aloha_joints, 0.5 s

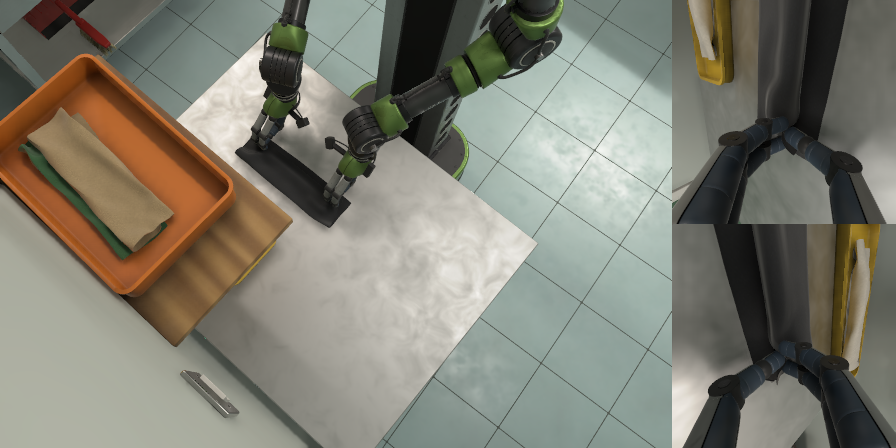R joints -26 -15 85 -1 -69 27, 402 -110 848, 67 0 -75, 75 0 67, 0, tips 0 -8 145, 12 3 147, -12 4 146. L joints -26 -15 85 -1 -68 26, 399 112 847, 67 0 -75, -75 0 -67, 0, tips 0 9 145, 12 -4 147, -12 -3 146. Torso joints 843. Base. Camera 726 415 2141, -21 -19 -96, -66 75 0
[-0.453, -0.267, 1.489, -0.012, -1.192, 0.458, 0.00, 0.000, 0.009, 0.145, 0.012, -0.004, 0.147, -0.012, -0.003, 0.146, -0.460, -0.253, 1.480, -0.018, -1.201, 0.469, 0.00, 0.000, -0.008, 0.145, 0.012, 0.003, 0.147, -0.012, 0.004, 0.146, 0.843, 0.000, 0.000, 0.000]

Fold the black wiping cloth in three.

[-0.457, -0.278, 1.512, -0.013, -1.203, 0.462, 0.27, 0.000, 0.025, 0.145, 0.012, -0.024, 0.147, -0.012, -0.025, 0.147, -0.464, -0.267, 1.507, -0.019, -1.213, 0.473, 0.27, 0.000, -0.025, 0.146, 0.012, 0.025, 0.147, -0.012, 0.024, 0.147, 0.843, 0.000, 0.000, 0.000]
